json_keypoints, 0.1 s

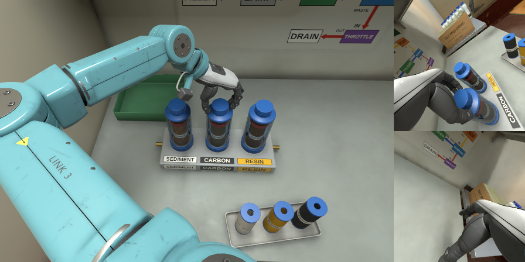R 460 -105 258, 0 0 -100, 100 0 0, 96, tips 15 -12 123, 21 106 124, 4 106 125. L 435 427 214, 0 0 -100, -76 65 1, 51, tips 15 -14 124, 21 -80 126, 4 -80 125. Base. Camera 71 256 671, 48 32 -82, 53 -85 -2
{"right": {"points": [460.2, -105.4, 378.1, 402.1, -105.5, 258.1, 518.1, -105.4, 258.0], "thumb": [15.0, -12.0, 123.1], "index": [21.2, 105.6, 124.3], "middle": [4.0, 106.3, 125.3]}, "left": {"points": [435.4, 426.7, 334.3, 408.0, 450.3, 214.5, 462.1, 404.2, 214.1], "thumb": [15.3, -13.9, 124.4], "index": [21.4, -80.0, 125.5], "middle": [4.4, -80.0, 125.4]}, "base": [0.0, 0.0, 0.000]}

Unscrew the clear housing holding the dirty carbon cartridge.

{"right": {"points": [460.4, -105.4, 378.0, 402.3, -105.5, 258.0, 518.3, -105.4, 257.9]}, "left": {"points": [435.8, 425.8, 334.3, 421.2, 459.1, 214.5, 450.2, 394.0, 214.1], "thumb": [15.5, -13.9, 124.4], "index": [21.4, -80.2, 125.5]}, "base": [0.1, -0.1, 0.000]}
